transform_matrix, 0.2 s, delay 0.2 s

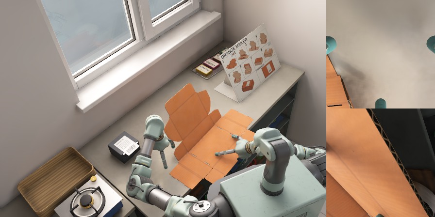R 470 -120 -16, 61 30 -73, -71 61 -34, 142, tips 0 -82 146, 71 41 146, -72 41 146. L 564 209 37, 4 -4 -100, 63 77 -1, 125, tips 0 72 148, 61 -35 149, -60 -35 149. Base. Camera -380 391 1291, 70 -17 -70, -35 -93 -13
right matrix: -0.344 -0.711 0.613 0.470 -0.730 0.613 0.302 -0.120 -0.590 -0.343 -0.731 -0.016; gripper: 0.142; thumb: 0.000 -0.082 0.146; index: 0.071 0.041 0.146; middle: -0.072 0.041 0.146
left matrix: -0.774 0.632 0.038 0.564 0.631 0.775 -0.040 0.209 -0.055 -0.007 -0.998 0.037; gripper: 0.125; thumb: 0.000 0.072 0.148; index: 0.061 -0.035 0.149; middle: -0.060 -0.035 0.149
base: 0.000 0.000 0.000

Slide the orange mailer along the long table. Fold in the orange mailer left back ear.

right matrix: -0.355 -0.717 0.600 0.468 -0.734 0.611 0.296 -0.121 -0.578 -0.335 -0.744 -0.023; gripper: 0.134; thumb: 0.000 -0.075 0.148; middle: -0.058 0.040 0.149
left matrix: -0.838 0.545 -0.033 0.493 0.543 0.838 0.061 0.204 0.061 0.033 -0.998 0.029; gripper: 0.131; thumb: 0.000 0.075 0.146; index: 0.064 -0.037 0.147; middle: -0.065 -0.037 0.146
